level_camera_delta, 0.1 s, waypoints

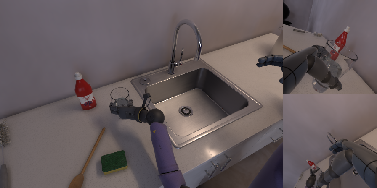R 422 346 441, -97 17 -15, -15 2 99, 83, tips 17 -11 104, 26 92 107, 7 92 107. L -105 583 517, -29 42 86, 95 1 31, 76, tips 16 4 106, 26 -87 106, 7 -87 106. Camera 667, -2 71 70, 100 3 0

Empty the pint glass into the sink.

R499500500500500500500 L500500500500500500484t502474502i500525499m500515501
